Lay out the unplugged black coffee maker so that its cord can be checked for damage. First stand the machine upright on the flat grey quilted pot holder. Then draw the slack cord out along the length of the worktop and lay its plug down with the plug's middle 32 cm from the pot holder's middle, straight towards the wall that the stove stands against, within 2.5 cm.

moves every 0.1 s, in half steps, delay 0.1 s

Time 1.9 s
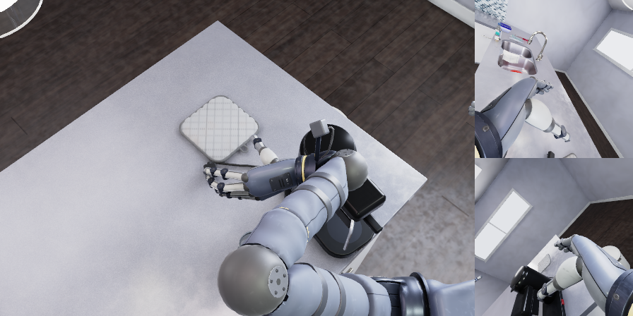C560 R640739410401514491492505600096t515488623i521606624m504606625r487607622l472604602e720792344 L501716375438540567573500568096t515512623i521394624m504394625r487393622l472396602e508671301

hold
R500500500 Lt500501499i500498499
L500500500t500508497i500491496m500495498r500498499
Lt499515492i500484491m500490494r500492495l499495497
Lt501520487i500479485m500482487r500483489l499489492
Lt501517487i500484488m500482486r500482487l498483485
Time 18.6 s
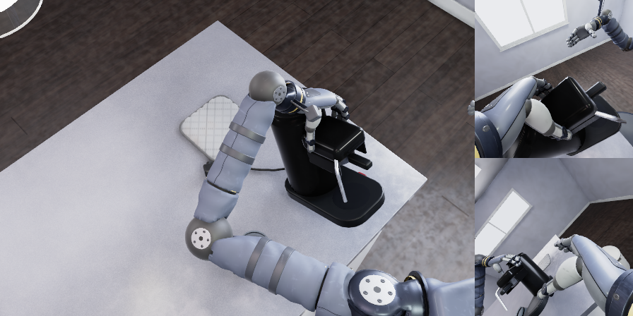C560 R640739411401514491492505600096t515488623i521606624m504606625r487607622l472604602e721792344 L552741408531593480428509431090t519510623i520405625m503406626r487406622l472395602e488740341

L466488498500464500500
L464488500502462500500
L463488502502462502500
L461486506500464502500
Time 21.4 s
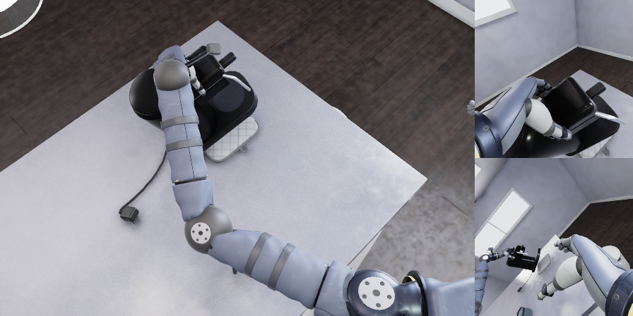C560 R640740411401514491492505600096t515488623i521606624m504606625r487607622l472604602e721792344 L474744450527593526548510413090t519510623i520405625m503406626r487406622l472395602e490736345

hold
hold
hold
L505480493
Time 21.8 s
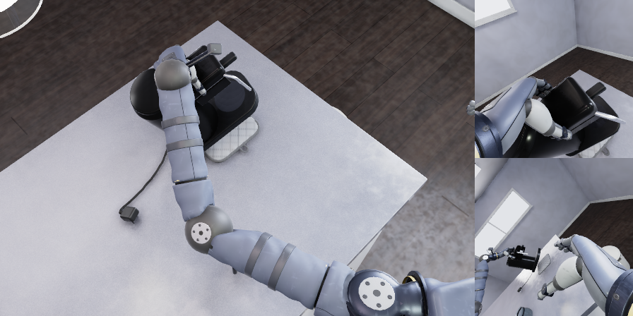C560 R640740411401514491492505600096t515488623i521606624m504606625r487607622l472604602e721792344 L474744450527593526547510413090t519510623i520405625m503406626r487406622l472395602e490736345

L508476491
hold
hold
hold
hold
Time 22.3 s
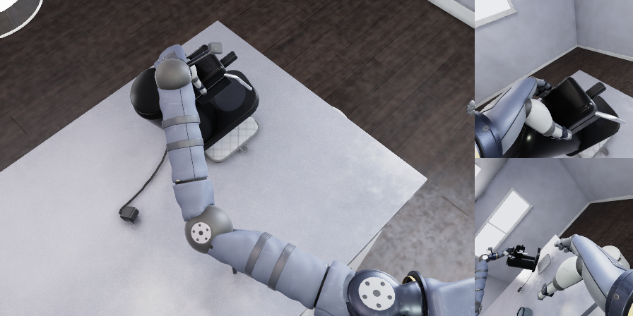C560 R640740411401514491492505600096t515488623i521606624m504606625r487607622l472604602e721792344 L474743450527593526547510413090t519510623i520405625m503406626r487406622l472395602e490736345

L501492494500498500500
L501504494
L503512496500498502500
L508510499497500504500
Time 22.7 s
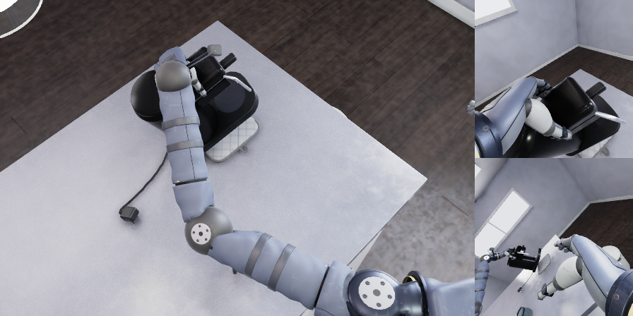C560 R640740411401514491492505600096t515488623i521606624m504606625r487607622l472604602e721792344 L474747450527593525548510413090t519510623i520405625m503406626r487406622l472395602e490737345

L521504506494500509500
L533496510494500513500
L540492513493500515500
L540490513493500515500
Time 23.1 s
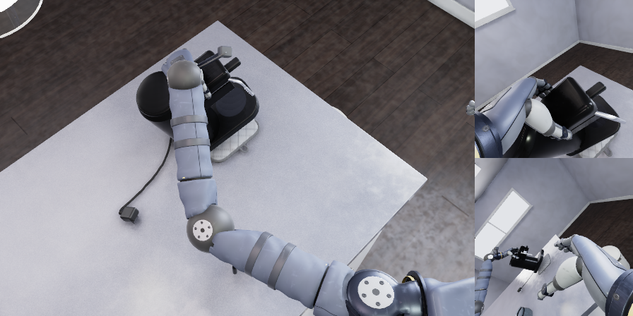C560 R640740411401514491492505600096t515488623i521606624m504606625r487607622l472604602e720792344 L477751453521595522548510413090t519510623i520405625m503406626r487406622l472395602e491738347

L540492515491500515500t499450497r501508500
L538492515491500517500
L536494512493500515500
L535496512494500513500e515492521
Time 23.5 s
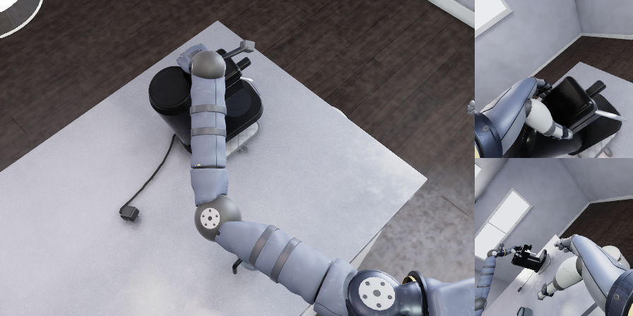C560 R640740411401514491492505600096t515488623i521606624m504606625r487607622l472604602e720792344 L484753457510598516547509412090t521510623i520405625m503406626r487406622l472395602e494738352

L531498511494500513500e515490521
L529500511494500513500
L529502511494500511500
L529504511494500511500
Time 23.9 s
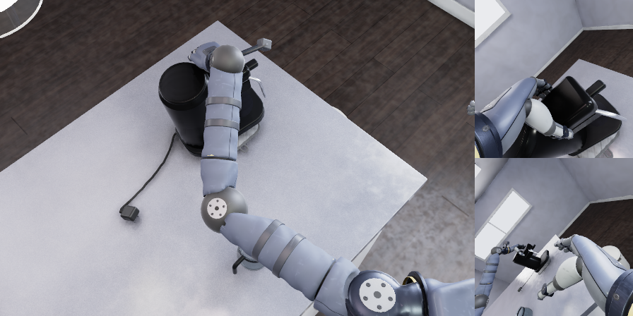C560 R640739411401514491492505600096t515488623i521606624m504606625r487607622l472604602e720792344 L490756461501599511546509412089t522510623i520405625m503406626r487407622l472395602e497737357

L527506511494500513500
L525508510494500513500
L523510510494500511500
L521518510496500512500
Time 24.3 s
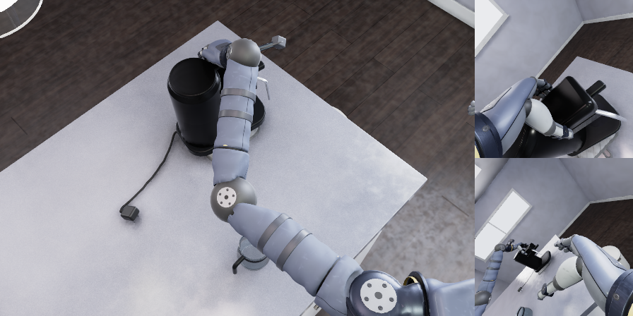C560 R640740411401514491492505600096t515488623i521606624m504606625r487607622l472604602e721792344 L495758464494600506545508411089t522510623i520405625m503406626r487406622l472395602e501737362

hold
L503506496
hold
hold
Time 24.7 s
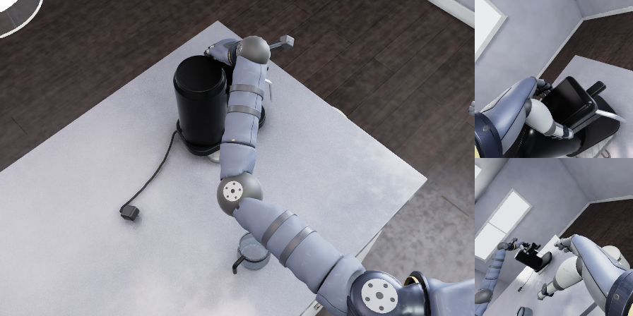C560 R641740411401514491492505600096t515488623i521606624m504606625r487607622l472604602e721792344 L498760466490599504545508411089t522510623i520405625m503406626r487406622l472395602e504737365

L499494496500500500500
hold
hold
hold
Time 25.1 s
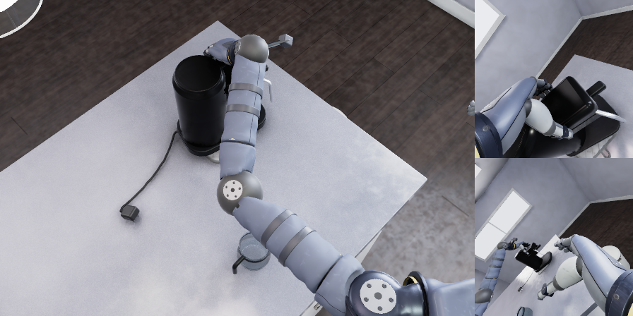C560 R640740411401514491492505600096t515488623i521606624m504606625r487607622l472604602e720792344 L497760466491600503544506411089t522510623i520405625m503406626r487406622l472395602e504736365

hold
L503492496500500500500
hold
hold
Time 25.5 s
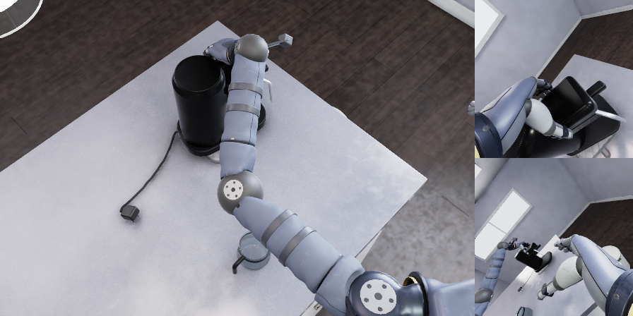C560 R640739411401514491492505600096t515488623i521606624m504606625r487607622l472604602e720792344 L497760466492600502544505410089t521510623i520405625m503406626r487406622l472395602e505736366

hold
hold
L501494494t497453499i500536496m501523496r500508500
Lt498480503i500518501m500511500r500503500
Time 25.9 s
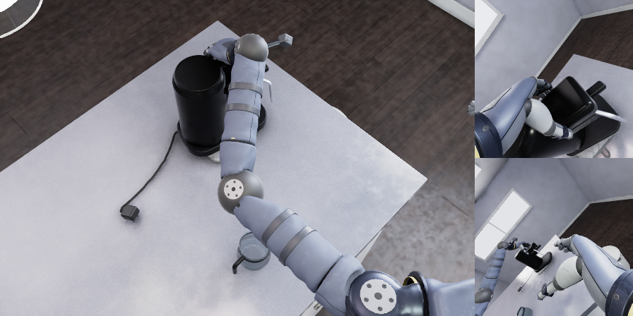C560 R640739411401514491492505600096t515488623i521606624m504606625r487607622l472604602e721792344 L497760466492600502544505410090t521510623i520405625m503406626r487406622l472395602e505736366

Lt500501500i500499500m500500501r500499500
Lt500502500i500499500m500499500r500499500l500498499
Lt500502500i500498500m500498500r500498500l500496498
Lt500502500i500497500m500497500r500496500l500496497
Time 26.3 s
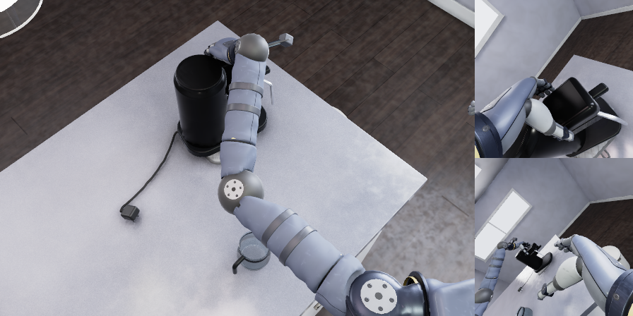C560 R640739410401514491492505600096t515488623i521606624m504606625r487607622l472604602e721792344 L498759465491600503544506410096t521514623i521402624m504403626r487403621l472393600e505736366

L500502498t498505498i500489498m500490499r500491500l500491493
Lt496511494i500483494m500482494r500481495l499487489
Lt497511493i500484492m500483492r500484494l497485485
Lt493506496i500491495r500488494l498492491
